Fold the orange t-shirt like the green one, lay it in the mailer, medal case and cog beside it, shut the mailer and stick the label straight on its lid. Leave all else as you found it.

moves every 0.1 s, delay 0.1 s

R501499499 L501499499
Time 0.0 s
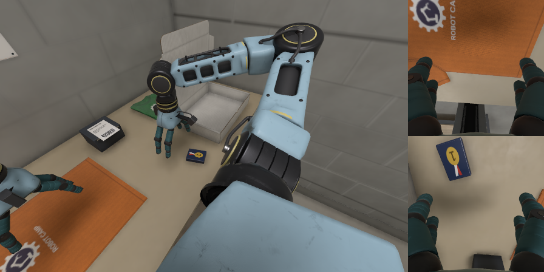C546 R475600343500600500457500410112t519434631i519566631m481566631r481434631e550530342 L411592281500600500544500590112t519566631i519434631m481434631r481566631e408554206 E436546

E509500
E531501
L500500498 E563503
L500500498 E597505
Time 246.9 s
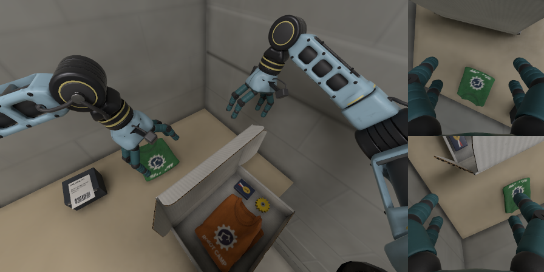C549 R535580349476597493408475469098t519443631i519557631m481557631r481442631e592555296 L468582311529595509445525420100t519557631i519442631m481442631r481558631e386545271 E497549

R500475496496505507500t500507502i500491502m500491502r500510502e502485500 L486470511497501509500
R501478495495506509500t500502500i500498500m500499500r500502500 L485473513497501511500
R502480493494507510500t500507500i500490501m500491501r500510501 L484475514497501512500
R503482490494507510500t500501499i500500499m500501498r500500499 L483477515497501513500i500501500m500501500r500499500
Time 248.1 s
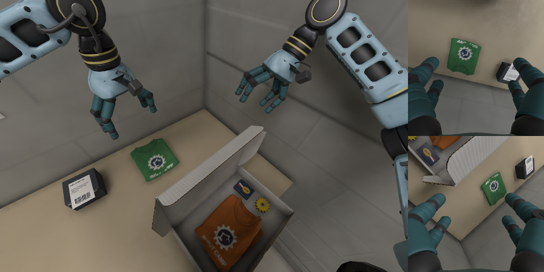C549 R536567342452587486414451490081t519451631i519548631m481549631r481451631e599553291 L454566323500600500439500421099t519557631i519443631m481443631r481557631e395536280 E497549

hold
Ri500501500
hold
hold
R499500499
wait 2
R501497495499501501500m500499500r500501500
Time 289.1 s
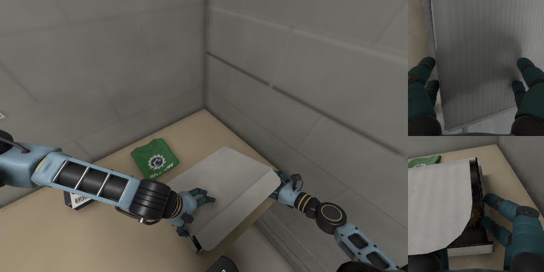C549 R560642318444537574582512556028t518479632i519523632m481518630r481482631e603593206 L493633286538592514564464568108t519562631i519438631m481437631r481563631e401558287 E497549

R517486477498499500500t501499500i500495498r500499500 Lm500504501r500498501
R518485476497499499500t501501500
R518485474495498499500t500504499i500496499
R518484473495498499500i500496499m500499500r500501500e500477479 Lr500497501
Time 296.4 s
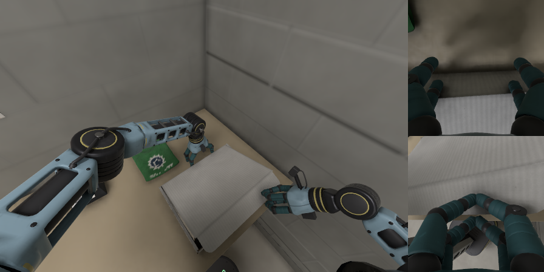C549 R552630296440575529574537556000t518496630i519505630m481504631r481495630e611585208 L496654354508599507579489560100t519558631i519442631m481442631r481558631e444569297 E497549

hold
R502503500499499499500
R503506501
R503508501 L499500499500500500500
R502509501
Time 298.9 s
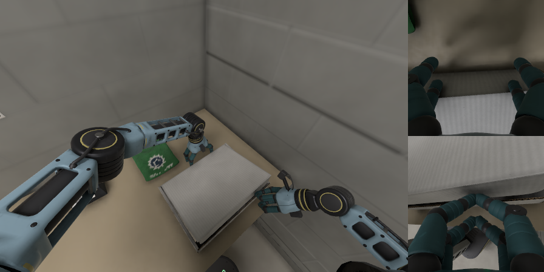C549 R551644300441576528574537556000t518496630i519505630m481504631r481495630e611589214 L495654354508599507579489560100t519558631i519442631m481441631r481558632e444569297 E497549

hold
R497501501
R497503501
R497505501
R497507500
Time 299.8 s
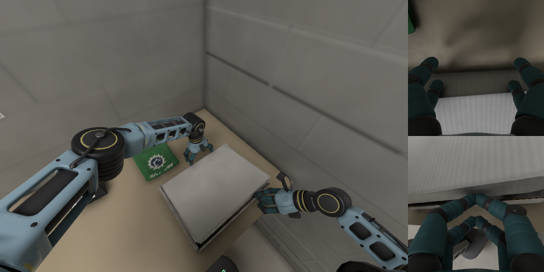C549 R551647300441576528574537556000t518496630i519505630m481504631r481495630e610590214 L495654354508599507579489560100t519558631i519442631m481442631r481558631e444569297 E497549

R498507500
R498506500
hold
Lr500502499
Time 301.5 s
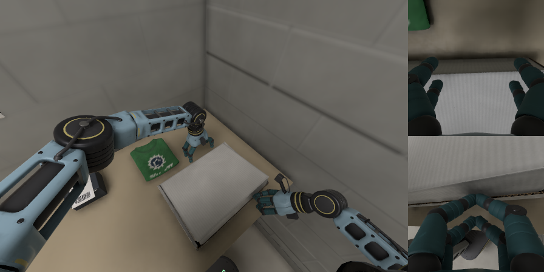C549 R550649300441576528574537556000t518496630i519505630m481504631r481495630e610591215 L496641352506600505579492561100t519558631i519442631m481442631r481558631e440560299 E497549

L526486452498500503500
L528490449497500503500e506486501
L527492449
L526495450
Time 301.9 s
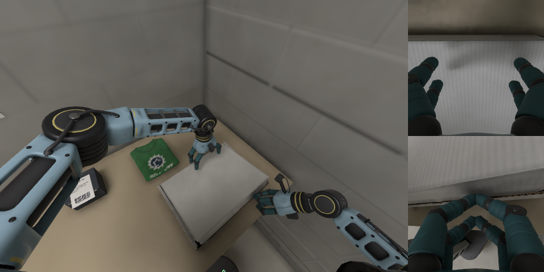C549 R550649300441576528574537556000t518496630i519505630m481504631r481495630e610591215 L504637338503600504579496561100t519558631i519442631m481442631r481558631e440556299 E497549

L524495451498501501500
L523496453498500501500
L522497455498500501500
L520498458498500501500
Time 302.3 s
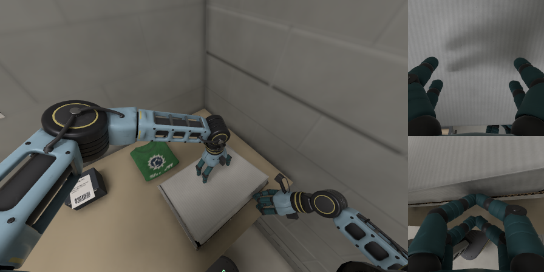C549 R550649300441576528574537556000t518496630i519505630m481504631r481495630e610591215 L511636323501600502579498561100t519558631i519442631m481442631r481558631e443554299 E497549

L519499462
L517501466499500501500
L515503470
L513505474
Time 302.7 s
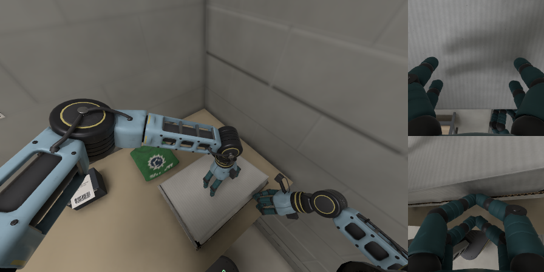C549 R550649300441576528574537556000t518496630i519505630m481504631r481495630e610591215 L517635312500600501579499561100t519558631i519442631m481442631r481558631e447553299 E497549

L511508478
L509509481
L507510484
R500499498 L505509488
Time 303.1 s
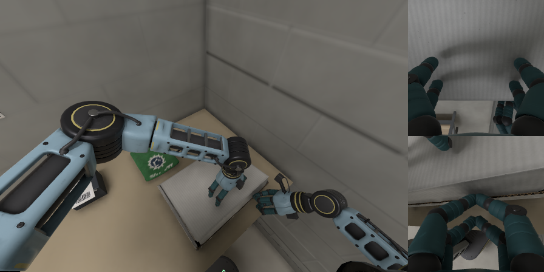C549 R550649300441576528574537556000t518496630i519505630m481504631r481495630e610591215 L521638306500600501579500561100t519558631i519442631m481442631r481558631e450555299 E497549

R501499497 L503508492
R502498495 L501508495
R503498494 L500509497m500501500
R504497492 L500509498
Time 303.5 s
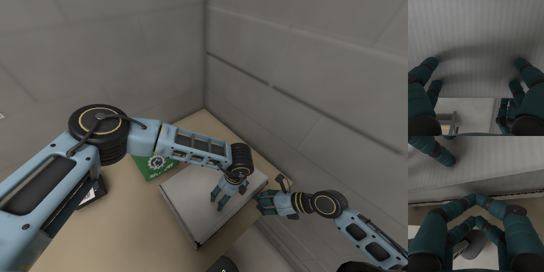C549 R551649299441576528574537556000t518496630i519505630m481504631r481495630e610590214 L522640303499600500579500561100t519558631i519442631m481441631r481559630e452556298 E497549

R505497491 L500509498r500499501
R505497491 L500509498m500502500
R505497492 L500509498
R504497494 L500509499
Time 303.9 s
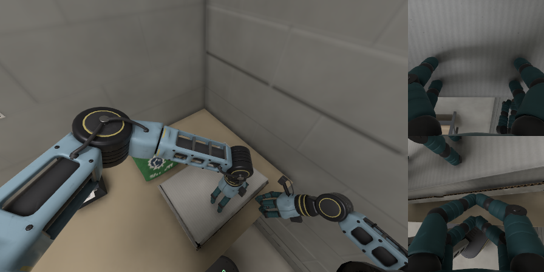C549 R553648297441576528574537556000t518496630i519505630m481504631r481495630e610589211 L522643303500600500579500561100t519558631i519442631m481441631r481559631e452558298 E497549

R503498495 L500508499m500502501
L499506499
hold
hold
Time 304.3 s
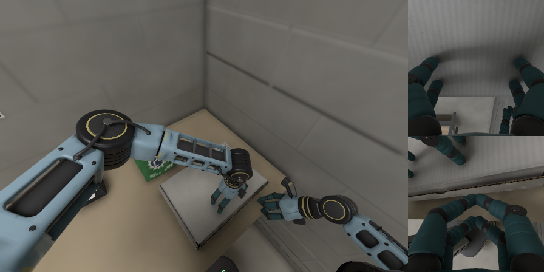C549 R554648296441576528574537556000t518496630i519505630m481504631r481495630e610588210 L522645303500600500579500561100t519558631i519442631m481442631r481559631e453559298 E497549

hold
Lr500498501
hold
L499501499
L499503499
L499505499r500498500
L499506499
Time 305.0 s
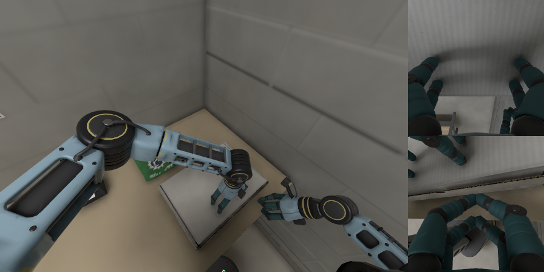C549 R554648296441576528574537556000t518496630i519505630m481504631r481495630e610588210 L522646303500600500579500561100t519558631i519442631m481442631r481559631e453559298 E497549

L499507500
L499507499r500498500
L499506499
L499505499
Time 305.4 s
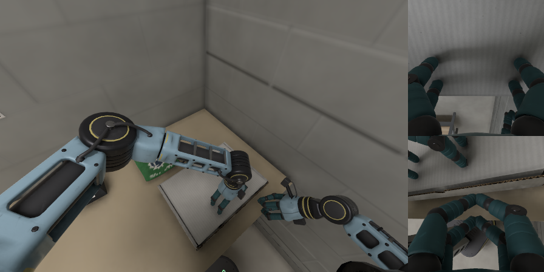C549 R554648296441576528574537556000t518496630i519505630m481504631r481495630e610588210 L522648303500600500579500561100t519558631i519442631m481442631r481558631e453560298 E497549

hold
hold
hold
hold
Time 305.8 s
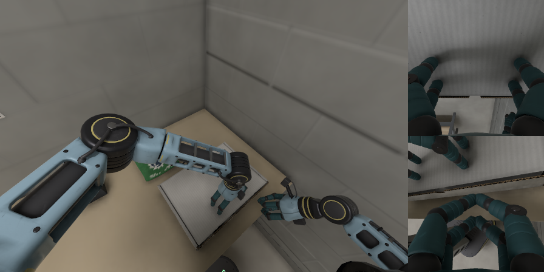C549 R554648296441576528574537556000t518496630i519505630m481504631r481495630e610588210 L522648303500600500579500561100t519558631i519442631m481442631r481557631e453561298 E497549

L499502499
hold
L499503499t500499500
L499503500
Lr500500501
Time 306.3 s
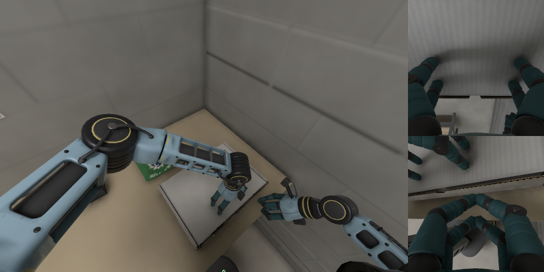C549 R554648296441576528574537556000t518496630i519505630m481504631r481495630e610588210 L522649303500600500579500561100t519558631i519442631m481442631r481557631e453561298 E497549

hold
Li500500501
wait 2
L499497499r500500499
L499493499i500501500r500501499
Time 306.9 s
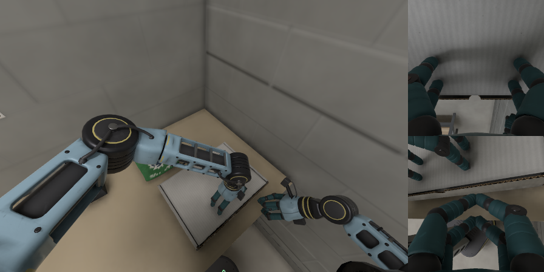C549 R554648296441576528574537556000t518496630i519505630m481504631r481495630e610588210 L522649303500600500579500561100t519558631i519441631m481442631r481557632e453561298 E497549

R499499499 L499486500
L498481500m500499500
L496477499
L493476498
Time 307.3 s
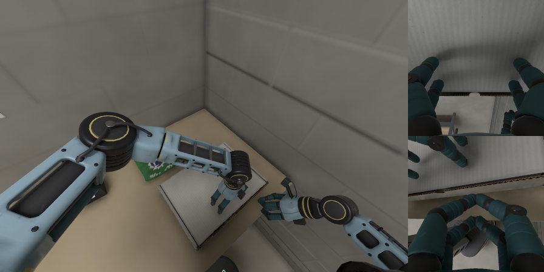C549 R554648296441576528574537556000t518496630i519505630m481504631r481495630e610588210 L522645303500600501579500561099t519558631i519443632m481443631r481558631e452558298 E497549

L489477497
L486479497
L486482497
L487486497
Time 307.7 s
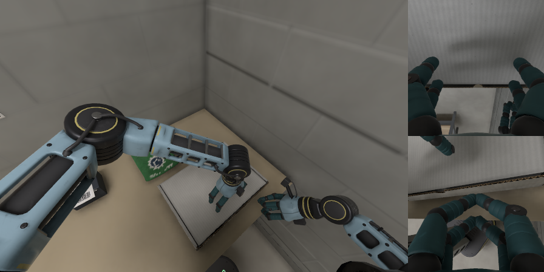C549 R554648296441576528574537556000t518496630i519505630m481504631r481495630e610588210 L519639302500600501579499561099t519558631i519443632m481442631r481558631e448554299 E497549

hold
hold
L497498499
hold
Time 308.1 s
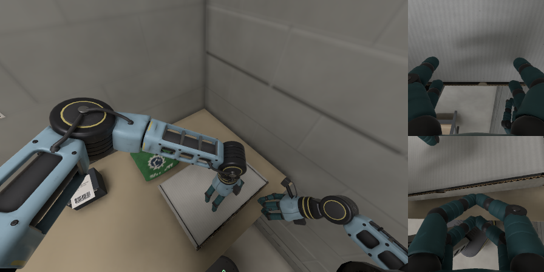C549 R554648296441576528574537556000t518496630i519505630m481504631r481495630e610588210 L517636302500600501579500561099t519558631i519443632m481442631r481558631e446553299 E497549

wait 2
R499497499500500499500 L491498498500501500500
R499495499501500499500t500521487i500469478m500468477r500531479 L483496498500503500500
R499493500501500498500m500469477r500530479 L475494497500504501500
R498492500502499498500t500519489i500470480m500470479r500529481 L469493498501504501500
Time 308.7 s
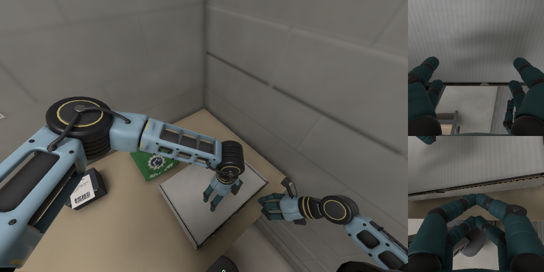C549 R554647296441576528574536556000t518496630i519505630m481504631r481494630e610587210 L514635302500600501580500560099t519558631i519443632m481442631r481558631e442551300 E497549

R498491500502499497500t500520487i500469478m500469477r500531479 L464492497501504501500e472487499
R498490500503499497500t500521487i500468477m500468476r500532478 L460492497501505501500e467484497
R497490501503500497500t500516491i500475485m500475484r500525485 L455491497501506501500
R496490502504500497500t500504497i500491495m500492494r500509495 L450491496501507501500
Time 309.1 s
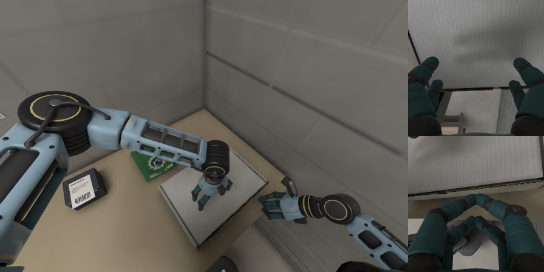C549 R554645296443577529575533558000t518496630i519505630m481504631r481494630e610587209 L503633302499600502583500556099t519558631i519443632m481442631r481558631e432547299 E497549

R496490503504499496500t500495501i500503500m500504500r500497500 L443489497501507502500
R495491503504499496500t500494501i500505501m500506500r500495501 L438489497501508502500
R494492504505499496500t500496501r500496501 L432491497501509502500
R492493505505499496500t500497500 L428492497501509502500
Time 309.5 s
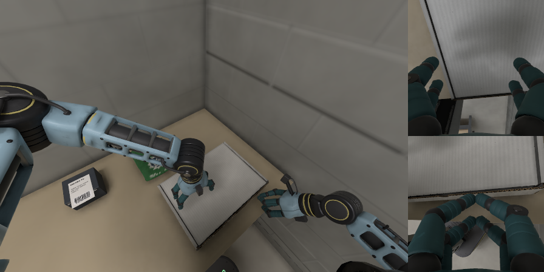C549 R553642297446578532575528560001t518491631i519508631m481508631r481491631e611586210 L486630301498600504587500549099t519558631i519443632m481442631r481558631e415542294 E497549

R491493507505499495500i500502500m500502500r500498500 L424494497502509503500e437488463
R490494508505499495500i500502500 L422495497503509503500e437490455
R488494509505499495500m500501500 L423496497504509503500e435501446
R487495510505499495500t500499500m500501500r500499500 L424497497505509502500e435516435
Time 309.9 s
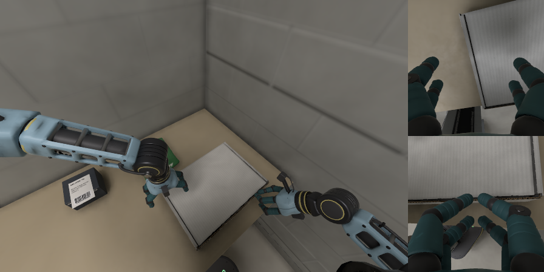C549 R550640300450579536576521562006t518489631i519511631m481511631r481489631e611588212 L464628301497600507591500541099t519558631i519443632m481442631r481558631e395540281 E497549

R487495511505499495500m500501500r500499500 L427497497505509502500e439526427
R486495512505499495500i500501500m500501500r500499500e500510516 L429498498505508503500e449527424
R487496511505499496500 L433499498505507503500e460526425
R487497511504499496500m500501500r500499500 L437499499505506503500e471522429
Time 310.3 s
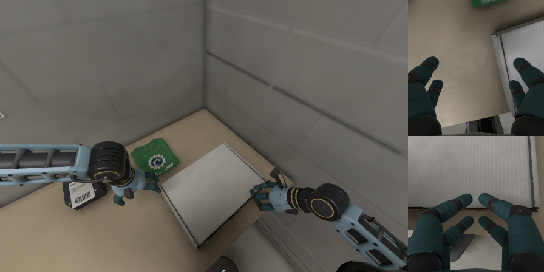C549 R547639304453579539576513563007t518488631i519512631m481512631r481488631e611591217 L442627301497599512595499532099t519558631i519443632m481442631r481558631e378547259 E497549

R488497510504499497500 L443500499504506503500
R489498510503500497500 L449499499504505503500
R490498509503500497500 L456500499504505503500
R491499508503500498500t500499500i500501500 L461500499503504502500
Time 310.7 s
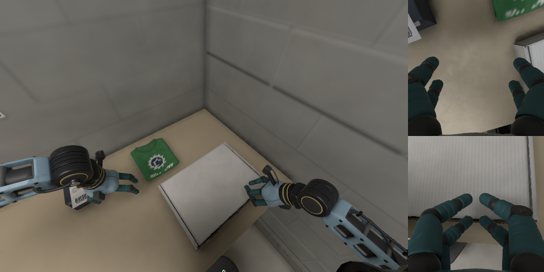C549 R543638307456580542576508564008t518488631i519512631m481512631r481488631e609595221 L425627301496598517597499526099t519558631i519443632m481442631r481558631e373552240 E497549

R491499507503499498500 L466500499503504502500
R493499506 L470499499502503501500
R495499504 L479499499502502501500
hold
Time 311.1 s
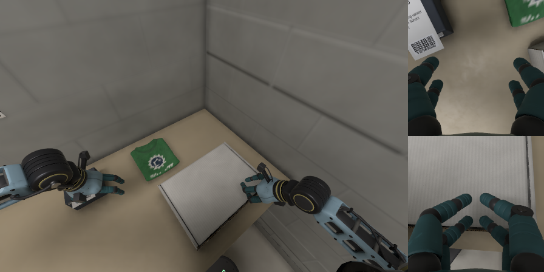C549 R540638310458579544576505565010t518487631i519513631m481512631r481488631e608598224 L415627301496598520598500522099t519558631i519443632m481442631r481558631e372554230 E497549

R499500500
hold
hold
hold
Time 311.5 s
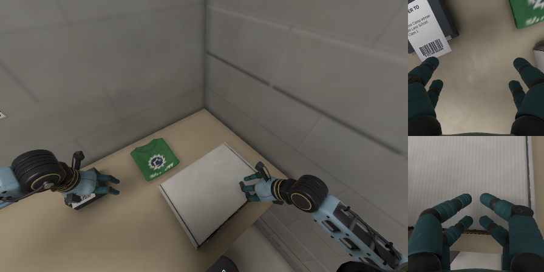C549 R540638310458579544576505565010t518487631i519513631m481512631r481488631e607598224 L412627301496598521598500521099t519558631i519443632m481442631r481558631e372555229 E497549

hold
hold
R502500499 L502499500
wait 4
B500500501
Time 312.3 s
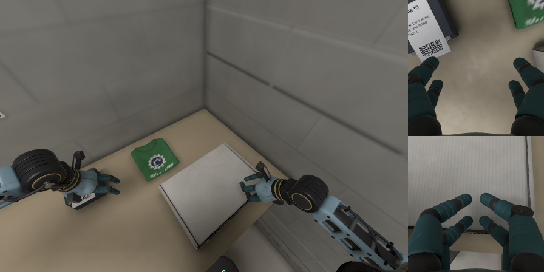C549 R540638310458579544576505565010t518487631i519513631m481512631r481488631e608598224 L413627302496598521598500521099t519558631i519443632m481442631r481558631e372554230 E497549

B498503507
B495508519
R499499498 B492514533
B489519547
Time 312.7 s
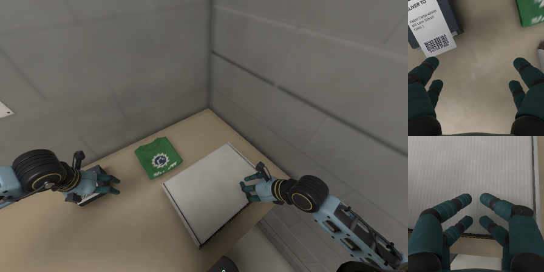C549 R540638310457579544576505565010t518487631i519513631m481512631r481488631e606598223 L412626301495598521598500521099t519558631i519443632m481442631r481558631e371554229 E497549

B486523558
B483527567
B481529573
B480530577
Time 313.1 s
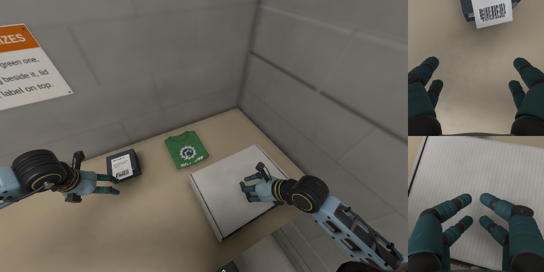C549 R540638310458579544576505565010t518487631i519513631m481512631r481488631e608598223 L413627301496598521598500521099t519558631i519443632m481442631r481558631e372554229 E497549

B479531578
B480531576
B481528571
B484525564
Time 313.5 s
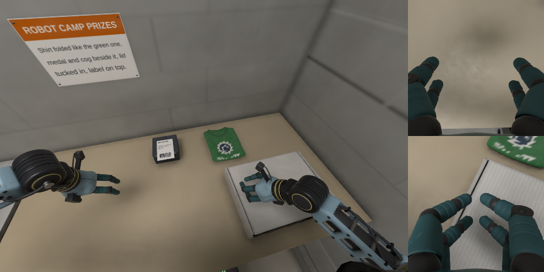C549 R540638310458579544576504565010t518487631i519513631m481512631r481488631e608598224 L413627302496598521598500521099t519558631i519443632m481442631r481558631e373555230 E497549

B486522555
B489518543
B492512530
B496506516
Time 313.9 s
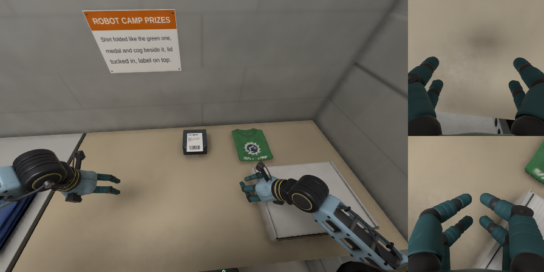C549 R541638310458579544576504565010t518487631i519513631m481512631r481488631e609598224 L413627302496598521598500521099t519558631i519443632m481442631r481558631e373555230 E497549

hold
R503501500500500500500
hold
hold
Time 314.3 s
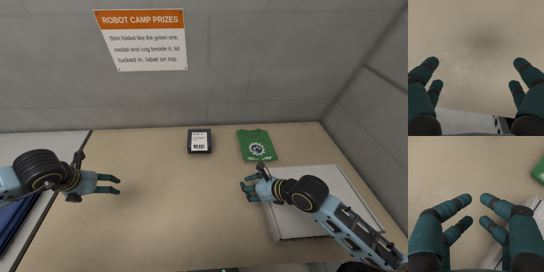C549 R540638310458579544576505565010t518487631i519513631m481512631r481488631e607598223 L413627302495598521598500521099t519558631i519443632m481442631r481558631e372554230 E497549

R499499499
hold
hold
hold
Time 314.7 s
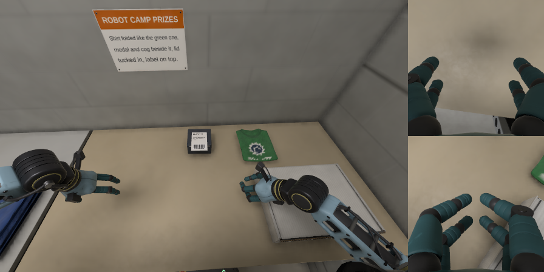C549 R540638310458579544576504565010t518487631i519513631m481512631r481488631e608598224 L413627302496598521598500521099t519558631i519443632m481442631r481558631e372554230 E497549

R498500501502500498500m500501500r500499500
R494500503504499496500t500499500
R490500504506499494500
R488500505507499493500i500501500m500501500r500499500
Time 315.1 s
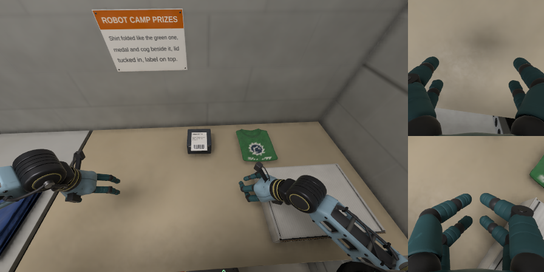C549 R539638311460579546576500566010t518486631i519513631m481513631r481487631e606599225 L413627302496598521598500521099t519558631i519443632m481442631r481558631e372554230 E497549

R487500506508498492500
R486500508509498492500t500499500m500501500r500499500
R485501509510498491500
R484501509511498490500i500501500m500501500r500499500
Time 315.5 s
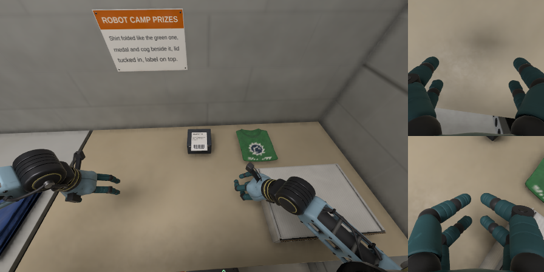C549 R535639314466578552574488566012t518485631i519514631m481514631r481486631e602604227 L413627302496598521598500521099t519558631i519443632m481442631r481558631e372554230 E497549

R482502510513498489500m500501500r500499500
R480502511514498487500t500499500i500502500m500502500r500498500
R478502513515497486500
R476503514516497485500t500498500i500502500r500498500
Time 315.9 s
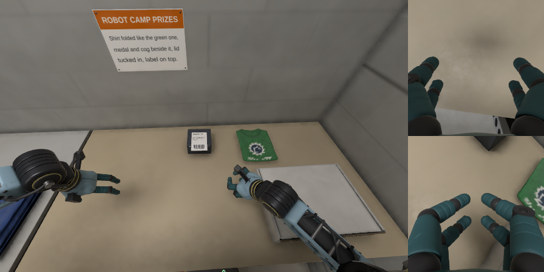C549 R529640318475575562569469565014t518485631i519515631m481516631r481484631e595609229 L413627302496598521598500521099t519558631i519443632m481442631r481558631e372554230 E497549

R474503515517497484500m500501500
R473504516518497483500t500498500i500502500m500502500
R472504517519496483500r500499500
R472505517520496482500m500502500r500498500
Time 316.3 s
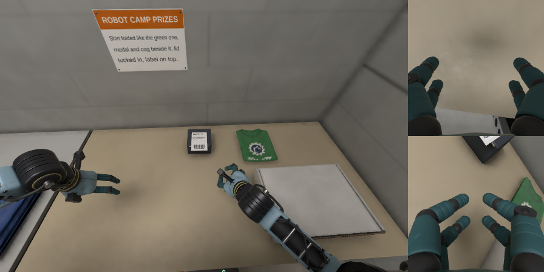C549 R521641323486566574560446559018t518483631i519517632m481517631r481483631e585614231 L413627302496598521598500521099t519558631i519443632m481442631r481558631e372554230 E497549

R472506517520496482500t500499500e472511512
R473507516520496481500t500498500i500502500m500501500r500498500
R473508516519496482500m500501500
R474509516519496482500m500502500r500498500
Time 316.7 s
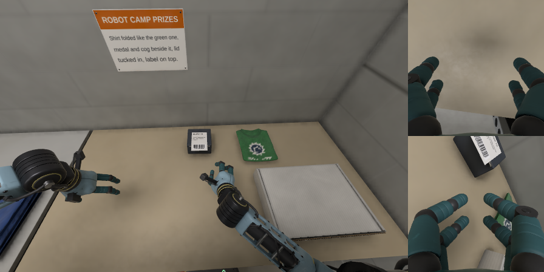C549 R513643329494551586545424548022t518481631i519519632m481519631r481481631e577618235 L413627302496598521598500521099t519558631i519443632m481442631r481558631e372554230 E497549

R475510516519496483500r500499500
R477510516518496483500t500499500i500501500r500499500
R478509516517496484500r500499500
R480509515515496486500t500499500i500502500m500501500
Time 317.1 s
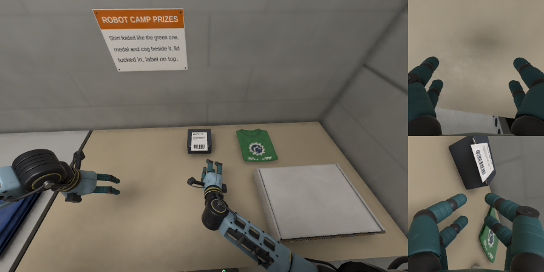C549 R506645335499534594528410533024t518480631i519520632m481520631r481480631e569619240 L413627302496598521598500521099t519558631i519443632m481442631r481558631e373554230 E497549

R482508516514497487500r500499500
R484508516513497488500t500499500m500501500r500499500
R485507516511497489500
R487507516510498490500
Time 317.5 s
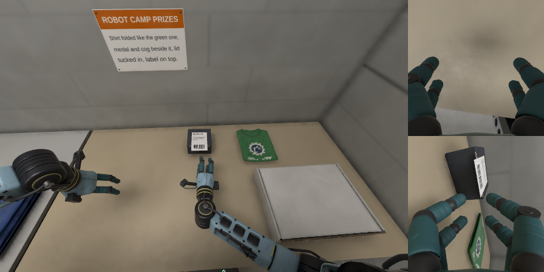C549 R500647340500520598514403520026t518479631i519521632m481521631r481479631e563619246 L413627302496598521598500521099t519558631i519443632m481442631r481558631e373554230 E497549

R488506516509498491500
R490505516508498492500t500499500m500501500r500499500
R491505515507498493500
R492504514506498494500
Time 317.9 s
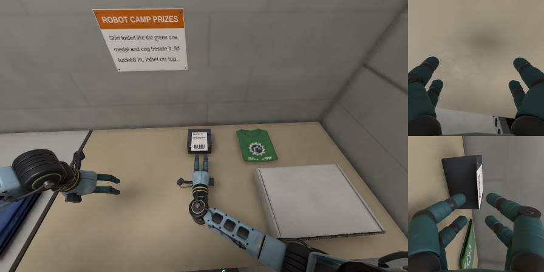C549 R496649345500511599504401511027t518478631i519521632m481522631r481478631e557618251 L413627302496598521598500521099t519558631i519443632m481442631r481558631e373554230 E497549

R495503510505499495500
hold
hold
hold
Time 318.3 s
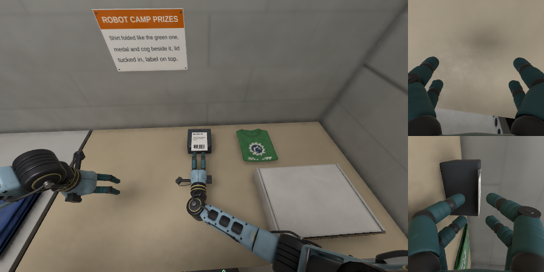C549 R495650348499507600500400507027t518478631i519521632m481522631r481478631e555617254 L413627301496598521598500521099t519558631i519443632m481442631r481558631e373554229 E497549

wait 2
R501499502
R501498505
R501498509
R501498512501499501500t500501500r500501500
